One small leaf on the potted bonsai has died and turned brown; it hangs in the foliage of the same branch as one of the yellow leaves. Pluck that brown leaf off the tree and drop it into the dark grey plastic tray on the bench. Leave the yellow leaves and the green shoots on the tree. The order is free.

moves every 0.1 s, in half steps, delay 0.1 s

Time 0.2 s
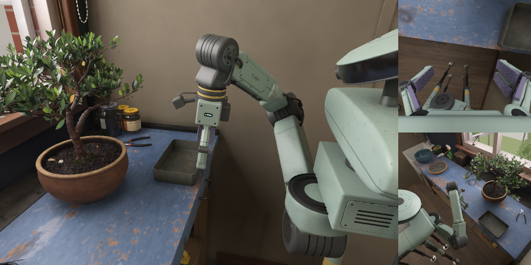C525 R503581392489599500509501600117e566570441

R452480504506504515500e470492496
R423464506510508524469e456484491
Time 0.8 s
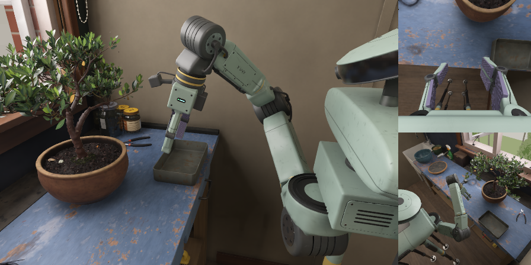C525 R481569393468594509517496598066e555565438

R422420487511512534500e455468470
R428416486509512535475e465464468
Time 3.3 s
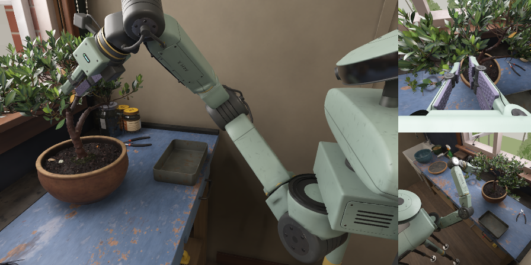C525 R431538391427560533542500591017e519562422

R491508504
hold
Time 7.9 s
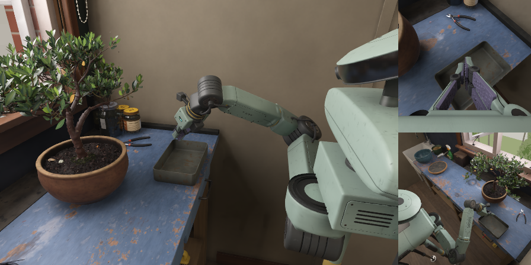C525 R483599456458576550577500564000e585591446

R515570527499506498500
R510546514
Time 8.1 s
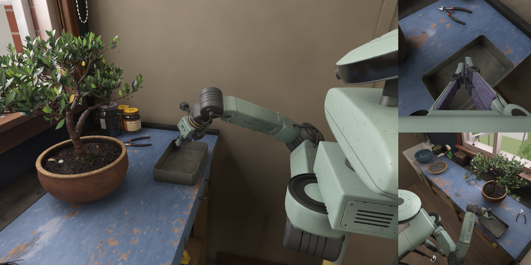C525 R484608460460576551578500562000e589598446

R506528509500502500500
R503514503
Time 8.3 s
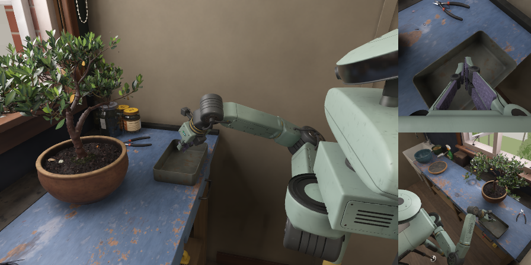C525 R485612461461576551579499561000e591601446

hold
hold
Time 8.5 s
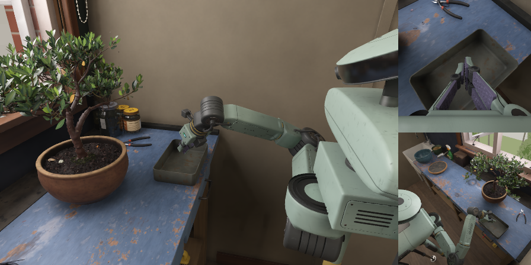C525 R486613461461576551579500561000e591602446

hold
R500520500
R500540500
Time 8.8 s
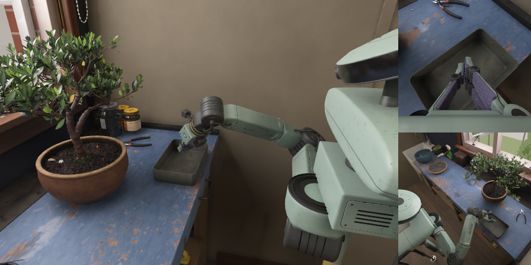C525 R486613461461576551579499561000e591602446

R500548500
R500540500
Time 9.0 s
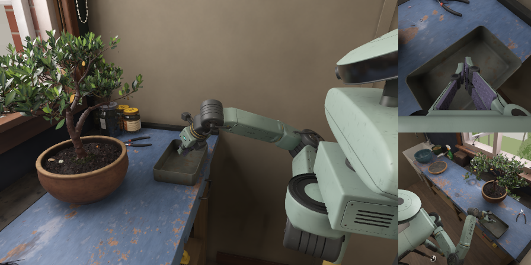C525 R486617461461576551579499561000e592604446

R499528498
R499518498500500500516
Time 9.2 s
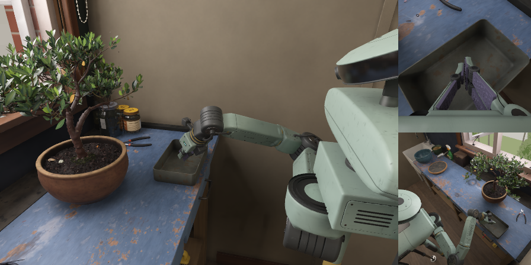C525 R486622461461576551579499561000e593607445

R500508500
hold
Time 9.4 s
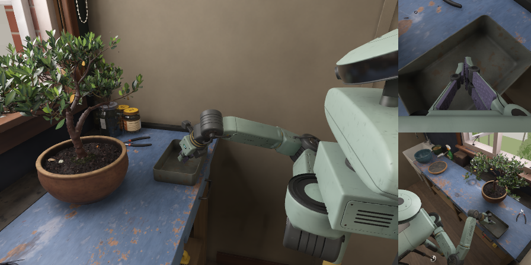C525 R486624461461576551579499561002e593608445

hold
hold
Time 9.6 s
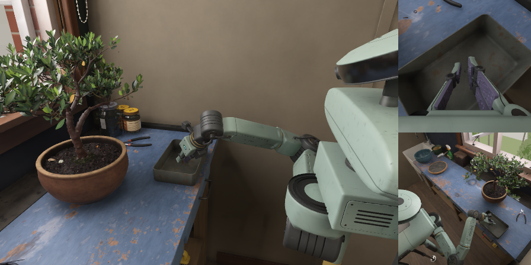C525 R486624461461576552579499561019e593608445

hold
R500498500500500500514
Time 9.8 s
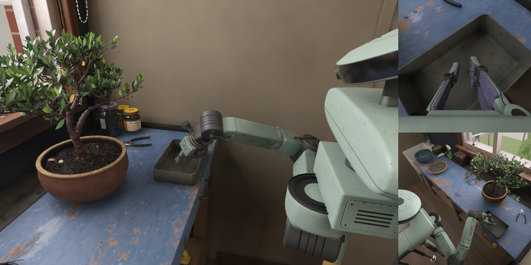C525 R486624461461576551579499561022e593608445

R501484498
R503466495500500500525
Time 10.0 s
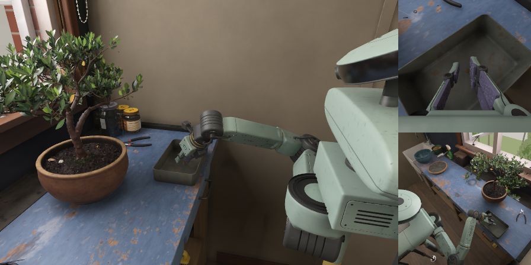C525 R486624461461576551579499561023e593608445

R508434490
R512406482500500500524
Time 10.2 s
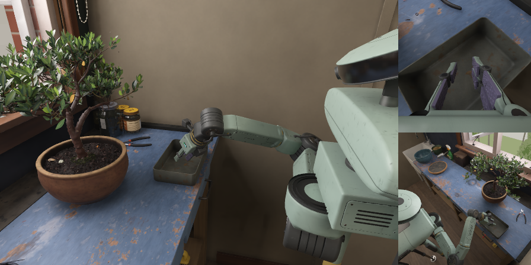C525 R486621461461576552579499561036e593606445

R520392474
R523400469499500498511e501428487
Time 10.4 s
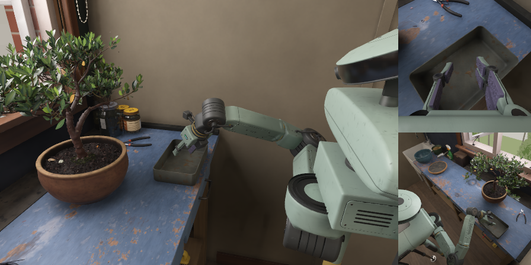C525 R487611459461576552579500561053e592601445

R520428474e509440485
R514456482e514452484
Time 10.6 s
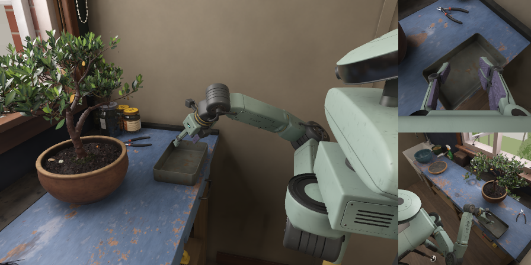C525 R490600456461576551579499561063e592593444

R506480492e512472489
hold
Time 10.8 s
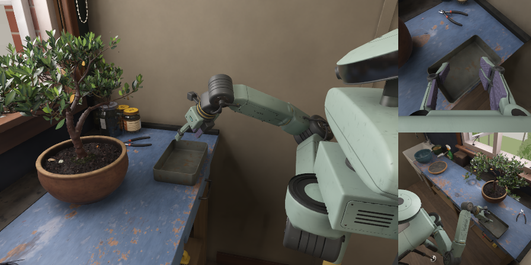C525 R491595454461577551579499561064e594588442

R500500500
hold
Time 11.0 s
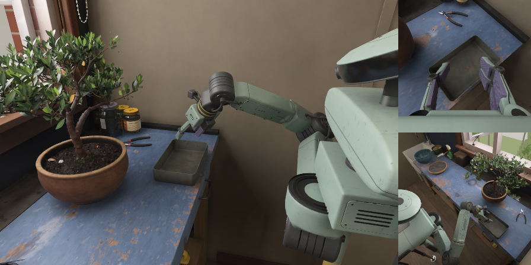C525 R492594453461577551579499561064e594587442

hold
hold
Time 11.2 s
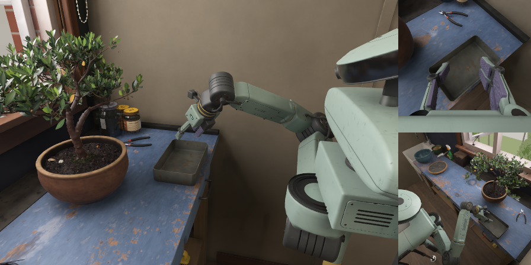C525 R492594453461577551579499561064e594587442

hold
hold
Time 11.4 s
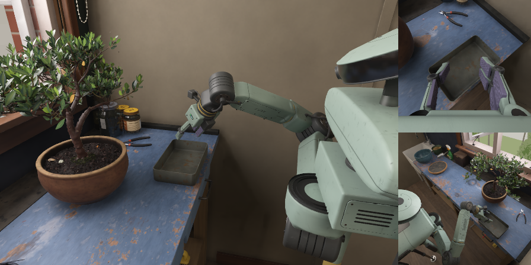C525 R492594453461577551579499561064e594587442

hold
hold
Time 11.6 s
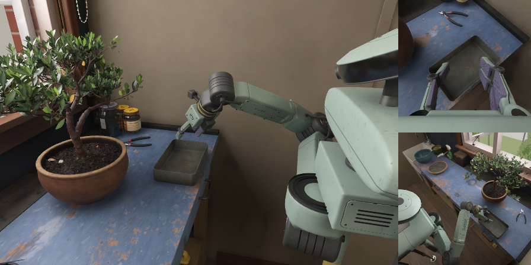C525 R492594453461577551579499561064e594587442

done
